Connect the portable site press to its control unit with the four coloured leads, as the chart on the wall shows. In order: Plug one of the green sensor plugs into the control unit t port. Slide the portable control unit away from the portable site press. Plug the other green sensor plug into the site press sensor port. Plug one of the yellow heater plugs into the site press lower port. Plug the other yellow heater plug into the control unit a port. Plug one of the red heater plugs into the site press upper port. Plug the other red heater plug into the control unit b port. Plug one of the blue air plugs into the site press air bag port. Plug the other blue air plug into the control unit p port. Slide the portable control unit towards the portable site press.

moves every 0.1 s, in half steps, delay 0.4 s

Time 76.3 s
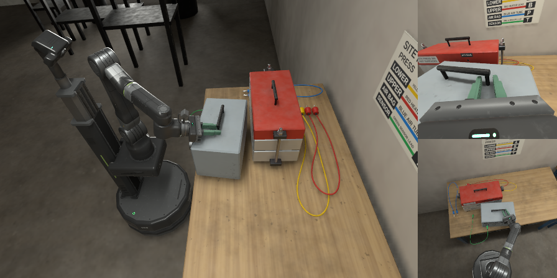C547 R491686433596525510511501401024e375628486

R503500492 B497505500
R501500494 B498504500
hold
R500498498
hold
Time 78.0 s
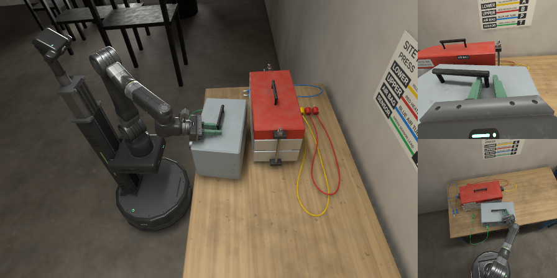C547 R493686432598521499499500400024e375628490

R504498498
hold
hold
R498500502500500500476
hold
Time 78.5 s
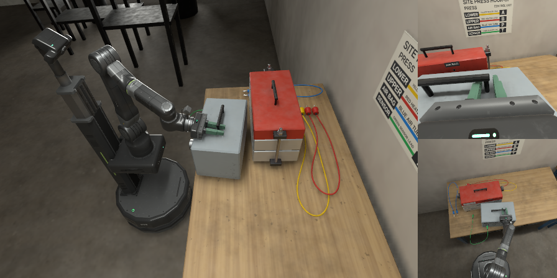C547 R496685431597515479478500402024e374628491

hold
hold
hold
R500498498
hold
hold
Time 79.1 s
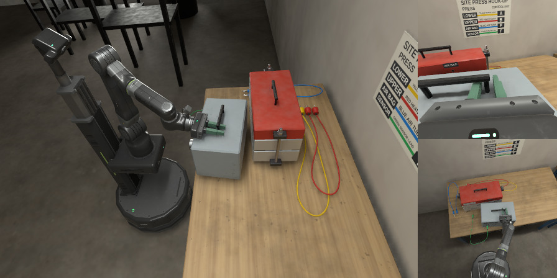C547 R496685431597515479479500402009e374628491

R501484506
R499472514
R487470515500500498500
R471472515
R457472514
R447472515
R457472516
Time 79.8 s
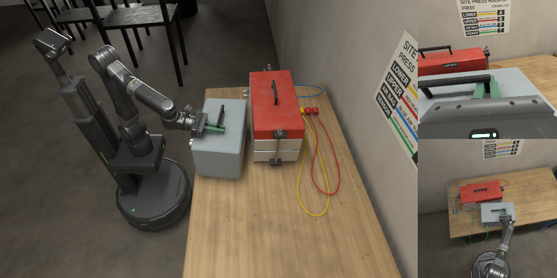C547 R496685431596516478478500403010e372628492

hold
hold
R496472518
hold
hold
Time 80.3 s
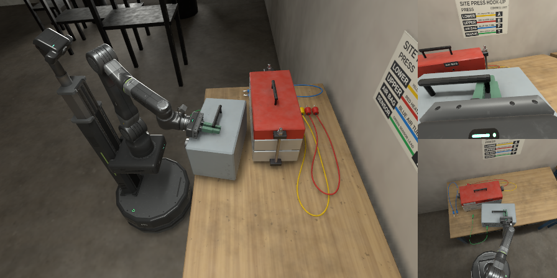C547 R490685431596517477477500403010e368627496

hold
hold
R499472516
R505472514
R517472507
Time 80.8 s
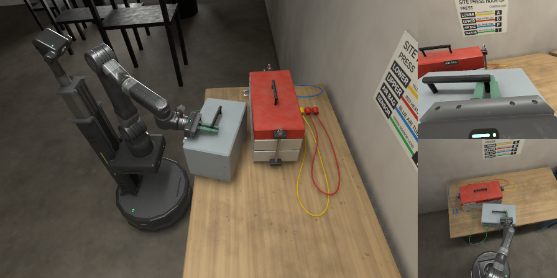C547 R489685431596517477476500403010e368627496

R532472499
R545474492
R553474487
R553474487
R555474489
R557480489
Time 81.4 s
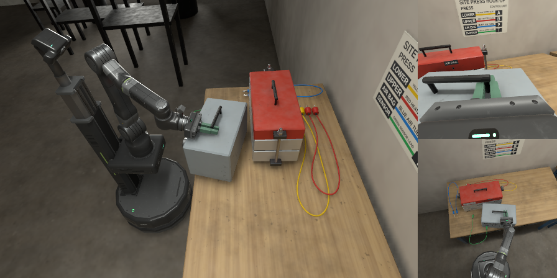C547 R491685430596517478478500402010e371627493

R551482490
R520482496
R486482499
R468478501
R462472499
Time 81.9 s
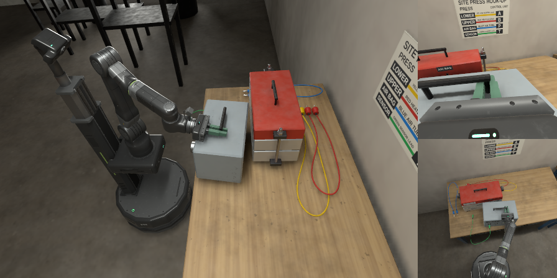C547 R500684425597515479479499402010e379628487

R448472500
R436472499
R434476498
R441480493
R453480496
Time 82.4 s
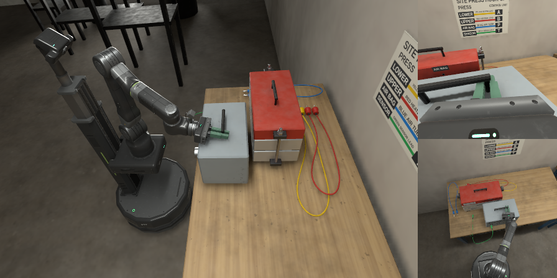C547 R499685423596516479479500402010e376628489

hold
hold
hold
hold
hold
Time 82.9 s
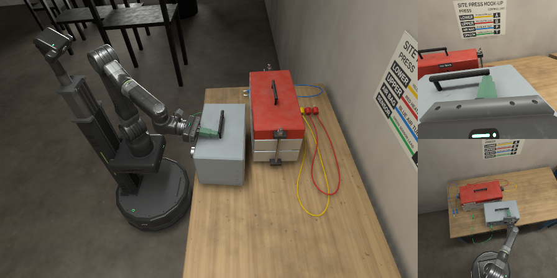C547 R486681423597514478478500402000e370627493

R500500502500500500526
hold
hold
R498498500
hold
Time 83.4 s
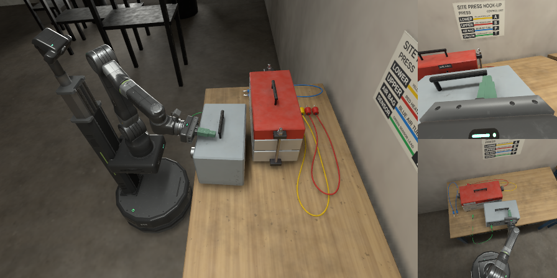C547 R487682422596515478478500402000e371627493

hold
R500498502500498500500
R502500502500492500500
R502504504500486500500
R502506504500480500500
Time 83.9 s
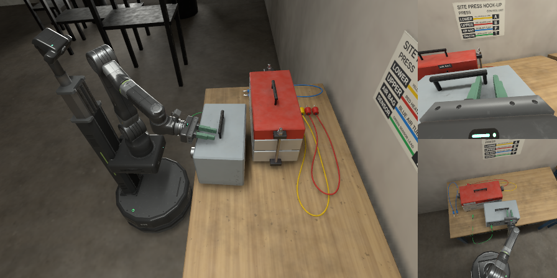C547 R487682422596515478478500402026e371627493

R503506506500476500500
R502506504500478500500
R504504504500482500500
R508504503
R514502503
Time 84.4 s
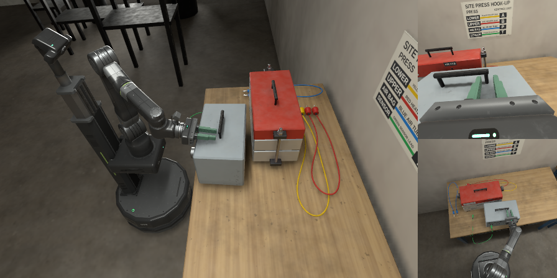C547 R487683423599515492492500400026e374628489

R520500502
R524502502
R526504502
R524502502
R520502502
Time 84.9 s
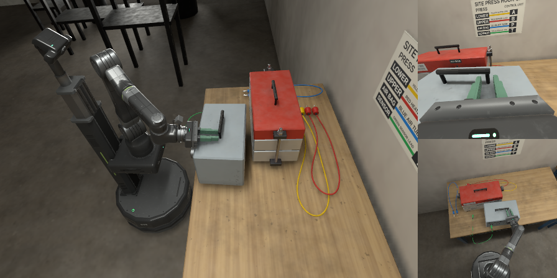C547 R491684424599515500500500400026e378628485

R514502501
R508500501
hold
hold
R498498502500500498474
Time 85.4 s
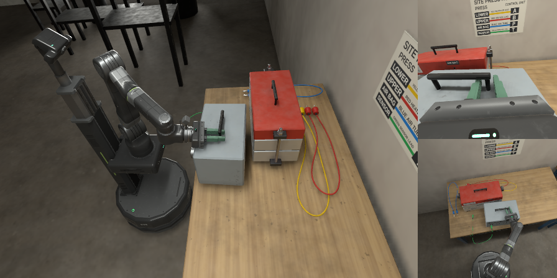C547 R497685423599515500500500400026e381629482

hold
R498498502
hold
hold
R498498504500498500500
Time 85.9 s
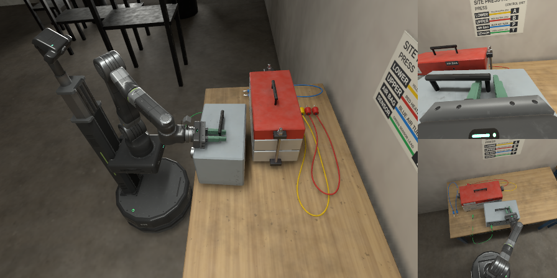C547 R497685423599514500500500400013e381629482

hold
hold
R497482510
R493470517
R487468517500502498500
R479470516500504496500
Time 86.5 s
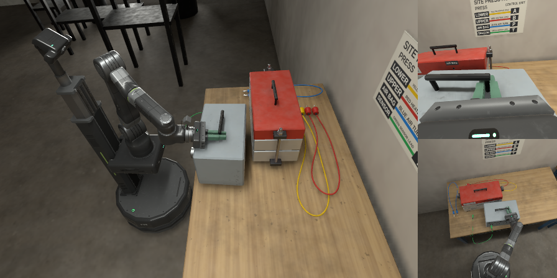C547 R497685423599515500500500400010e381629482

R471470513500508496500
R461470511500512496500
R455470510500512496500
R455472512499512494500
R461472511499512494500
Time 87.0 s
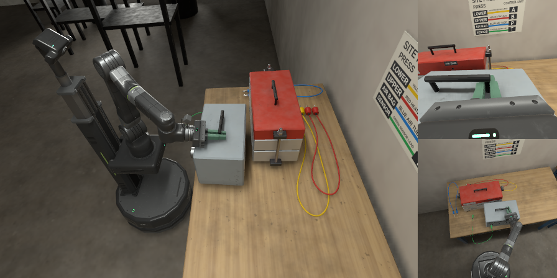C547 R497685423599517496496500400010e378629485

R469472513499510494500
R477474514
hold
R485474515
R485474515
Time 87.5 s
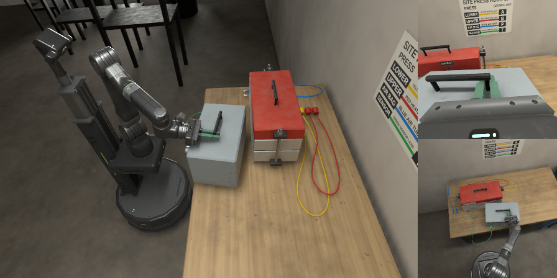C547 R490685422597517484484500401010e373628491

R487476513499500494500
R501486506499508494500
R512496499498514496500
R524500496500510496500
R532500497500504498500
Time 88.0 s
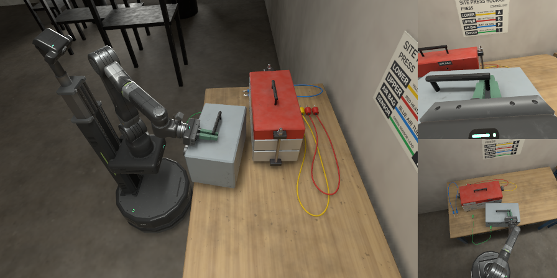C547 R489684422597517483482500402010e372628491

R528488504500506498500
R519476510500510500500
R521472512500504498500
R529472510500496498500
R537472505500490496500
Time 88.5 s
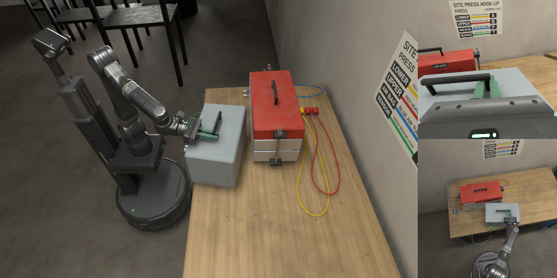C547 R490685421595515474474500403010e373628491

R543472504500488496500
R543472504500486496500
R543472504500486496500
R539472507500486496500
R541474504500486496500
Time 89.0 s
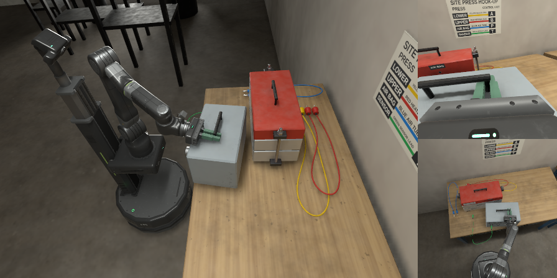C547 R493685420596516476476500403010e376628489

R539472507500486498500
R541472508500486498500
R537472509500488498500
R533474511500490496500
R523474512
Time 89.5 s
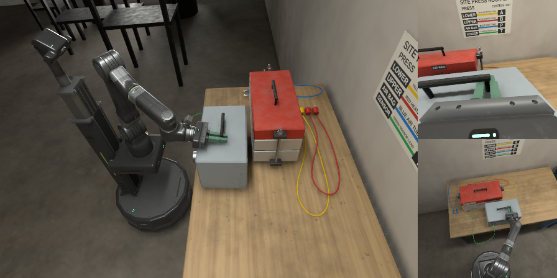C547 R499685418598516489488500401010e382630482

R517472515
hold
hold
hold
hold
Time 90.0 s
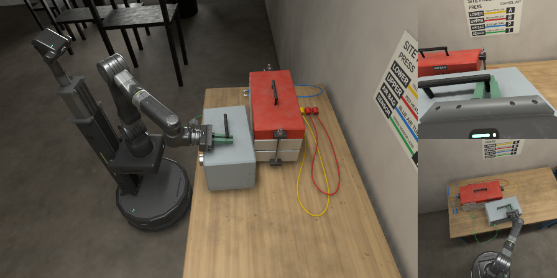C547 R504685417599516497497500400010e386631478

R506468518502496498500
R502466520502490498500
R500466520
hold
hold
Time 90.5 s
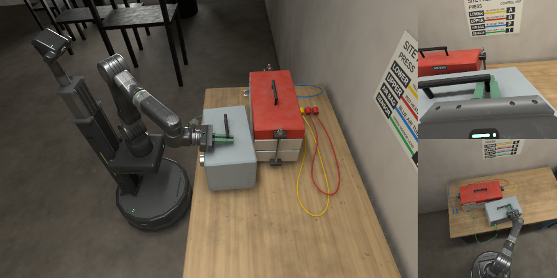C547 R504685417599516498498500400010e386631478

hold
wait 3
R498466522499482494500
R492466523499472494500
R486466519
R479466516501496494500
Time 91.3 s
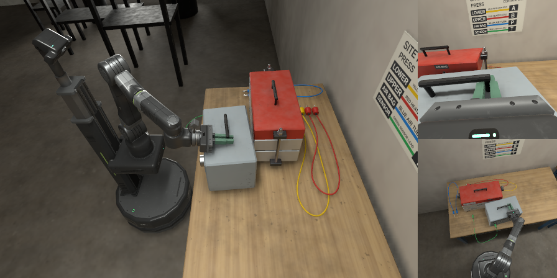C547 R504685417598517501501500400010e386631477

R471466513501506494500
R460466507499510494500
R458466506499512494500
R458466506500512496500
R458466506500514496500
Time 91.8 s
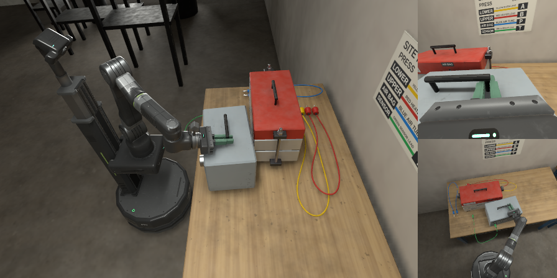C547 R503685417598517509509500400010e387631476

R458466506499514494500
R458466506499514494500
R458466506499514494500
R456466506499514494500
R459466508499512494500
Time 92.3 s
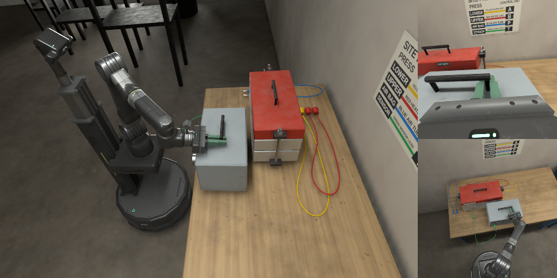C547 R496685415598517495495500400010e381629481

R461468509499510494500
R467468509497508492500
R475468510499504494500
hold
hold
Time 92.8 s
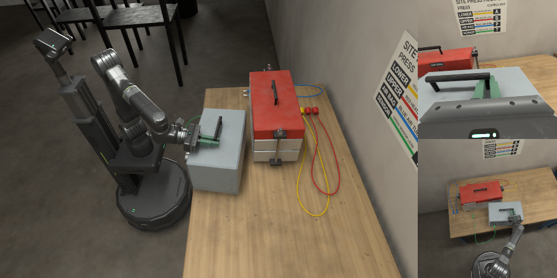C547 R488684414597518482482500402010e375628487

hold
R501484506
R514496501
R528500498
R538502495
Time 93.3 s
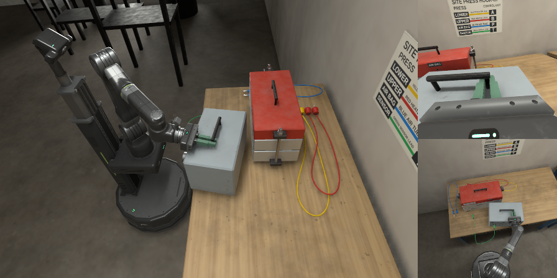C547 R487684413596518480479500402010e374628488

R529494489500504498500
R515484483500510498500
R508478477
R510476471
R510476471
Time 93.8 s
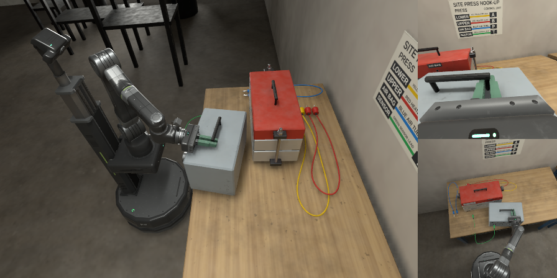C547 R489684413597515479479500402010e377628485

hold
hold
hold
R504478474
R502478472
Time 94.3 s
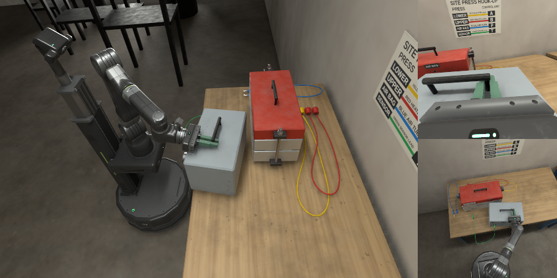C547 R489685412596517478478500402010e377628485

R499480468
R499480466
R499480462
R498480458500508496500
R498480454
R498480454
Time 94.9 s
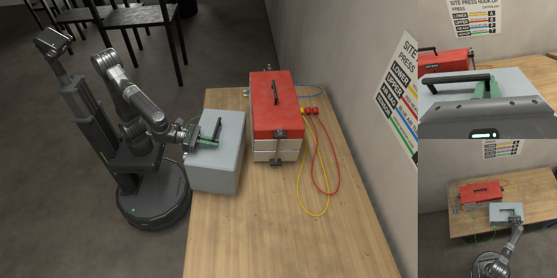C547 R489685412596517479479500402010e377628485

R496480454
R494480454
R492480455
R492480453
R492480449
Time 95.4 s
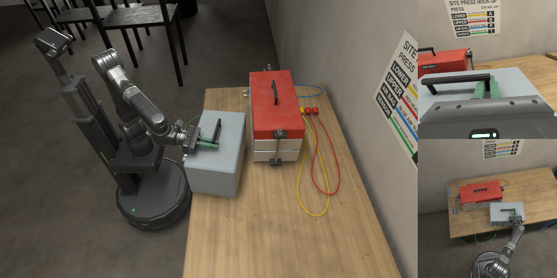C547 R489685409596517478478500402010e378629483

R489480447
R489480445
R489480445
R489480445
R489480443
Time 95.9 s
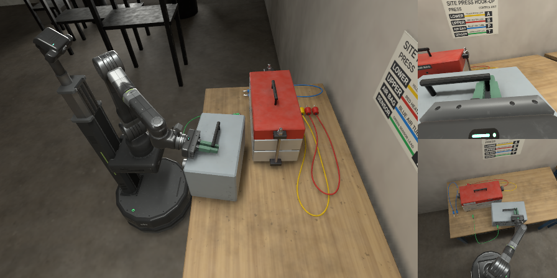C547 R489685404596517479478500402010e380629480

R487480443
R487480441
R487480443
R487480445
R487480445
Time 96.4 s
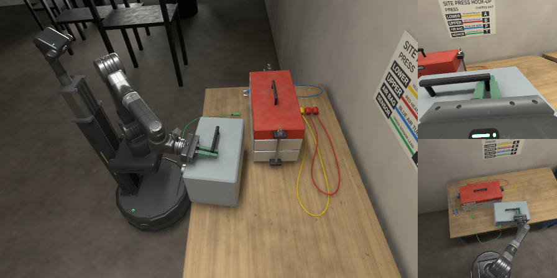C547 R488685398596517479478500402010e382630476

R487480443
R487480443
R485480443
R485480443
R485480443
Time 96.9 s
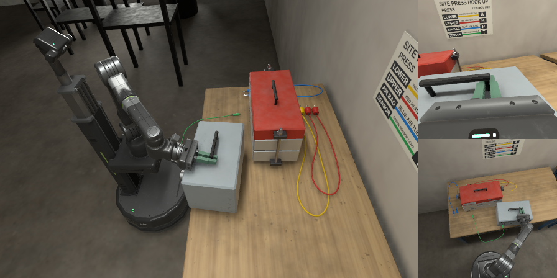C547 R487685391596517479478500402010e383632472

R485480445
R486480449
R488480455
R488480459
hold
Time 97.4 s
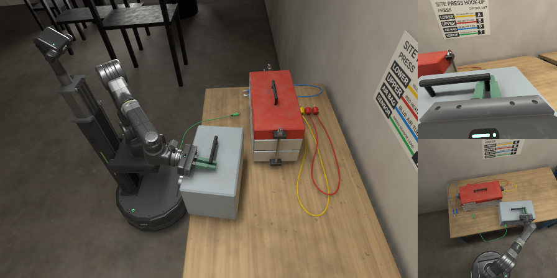C547 R486685384596517479478500402010e385633467

hold
hold
R495490484
R500500498500508496521
R500502500
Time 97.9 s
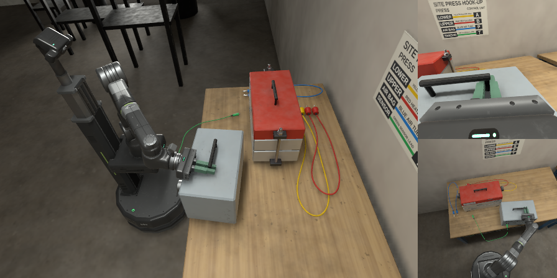C547 R486685381596517479479500402010e385634466

R498502498
hold
hold
hold
hold
